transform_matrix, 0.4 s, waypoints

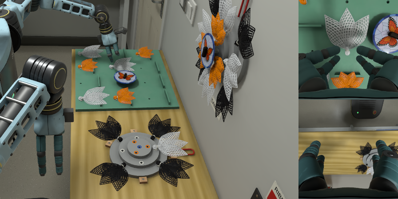R 249 -261 301, 0 0 -100, 0 100 0, 112, tips 19 -66 131, 19 66 131, -19 66 131, -19 -66 131. L 477 536 76, 31 -1 -95, 0 -100 1, 28, tips 19 22 109, 19 -22 109, -19 -27 131, -19 27 131. Base. Camera 323 -842 926, 20 76 -62, 98 -16 11
right matrix: -1.000 0.000 -0.001 0.249 0.000 1.000 0.000 -0.261 0.001 0.000 -1.000 0.301; gripper: 0.112; thumb: 0.019 -0.066 0.131; index: 0.019 0.066 0.131; middle: -0.019 0.066 0.131; ring: -0.019 -0.066 0.131
left matrix: 0.950 -0.004 0.312 0.477 -0.002 -1.000 -0.010 0.536 0.312 0.009 -0.950 0.076; gripper: 0.028; thumb: 0.019 0.022 0.109; index: 0.019 -0.022 0.109; middle: -0.019 -0.027 0.131; ring: -0.019 0.027 0.131
base: 0.000 0.000 0.000

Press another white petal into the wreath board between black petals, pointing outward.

right matrix: -1.000 0.000 -0.002 0.249 0.000 1.000 0.002 -0.261 0.002 0.002 -1.000 0.301
left matrix: 0.950 -0.002 0.312 0.476 -0.002 -1.000 -0.002 0.543 0.312 0.001 -0.950 0.064; gripper: 0.027; index: 0.019 -0.021 0.109
